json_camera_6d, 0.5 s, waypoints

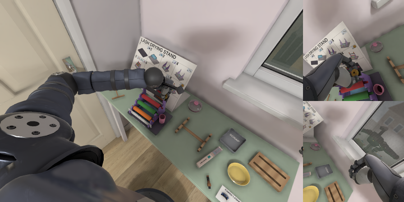R 453 158 405, 11 34 93, 29 -91 30, 0, tips 17 45 123, 24 54 125, 6 50 125, -10 42 60, -22 40 54. L 70 -27 708, -2 62 79, -51 67 -54, 18, tips 14 -30 124, 23 -62 125, 6 -63 125, -10 -43 56, -22 -41 51. Base. Head 33 51. Camera 704, 0 -62 -78
{"right": {"position": [0.453, 0.158, 0.405], "rotation": [-0.952, -0.234, 0.198, 0.286, -0.911, 0.297], "gripper": 0.000, "thumb": [0.017, 0.045, 0.123], "index": [0.024, 0.054, 0.125], "middle": [0.006, 0.050, 0.125], "ring": [-0.010, 0.042, 0.060], "little": [-0.022, 0.040, 0.054]}, "left": {"position": [0.070, -0.027, 0.708], "rotation": [0.857, 0.415, -0.306, -0.515, 0.668, -0.537], "gripper": 0.018, "thumb": [0.014, -0.030, 0.124], "index": [0.023, -0.062, 0.125], "middle": [0.006, -0.063, 0.125], "ring": [-0.010, -0.043, 0.056], "little": [-0.022, -0.041, 0.051]}, "base": [0.000, 0.000, 0.000], "head": [0.575, 0.898]}

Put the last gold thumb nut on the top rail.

{"right": {"position": [0.454, 0.158, 0.406], "rotation": [-0.952, -0.234, 0.198, 0.286, -0.911, 0.298], "gripper": 0.001, "thumb": [0.017, 0.046, 0.122], "index": [0.023, 0.052, 0.124], "middle": [0.006, 0.048, 0.125], "ring": [-0.010, 0.042, 0.060], "little": [-0.021, 0.040, 0.054]}, "left": {"position": [0.069, -0.024, 0.707], "rotation": [0.497, 0.687, -0.530, -0.868, 0.382, -0.318], "gripper": 0.003, "thumb": [0.015, -0.039, 0.121], "index": [0.023, -0.059, 0.124], "middle": [0.006, -0.060, 0.123], "ring": [-0.010, -0.043, 0.056], "little": [-0.022, -0.041, 0.051]}, "base": [0.000, 0.000, 0.000], "head": [0.572, 0.899]}
